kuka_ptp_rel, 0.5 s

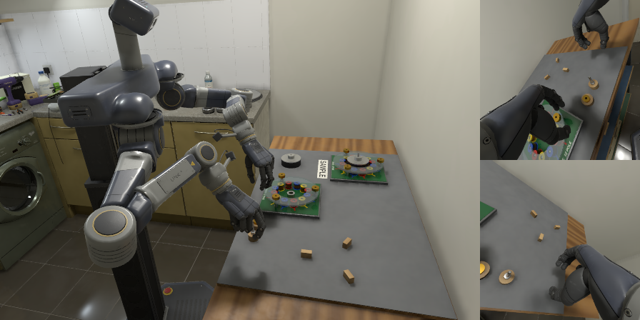R joints 86 74 -103 141 33 -91 84, 339 -287 121, 0 0 -100, 87 -50 0, 44, tips 14 18 124, 24 76 125, 6 77 125, -10 40 66, -21 39 59. L joints 21 75 -88 112 52 -69 43, 386 -62 131, 0 0 -100, -64 77 0, 38, tips 15 -20 124, 24 -73 125, 7 -74 125, -10 -40 66, -22 -39 59. Torso joints 614. Base. Camera 345 -1016 707, -1 89 -45, 100 -2 -6

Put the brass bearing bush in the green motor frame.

R: PTP_REL {A1 -0.26, A2 -0.03, A3 0.07, A4 0.09, A5 -0.01, A6 -0.29, A7 0.18}
R: GRIP(43.4)
L: PTP_REL {A1 -12.85, A2 -5.27, A3 -4.92, A4 -9.89, A5 -10.25, A6 3.46, A7 7.09}
L: GRIP(32.6)
L: SET_thumb({thumb_x 0.2, thumb_y 0.4, thumb_z 0.1})
L: SET_index({index_x -0.8, index_y -1.6, index_z 0.0})
L: SET_middle({middle_x -1.0, middle_y 0.0, middle_z 0.0})
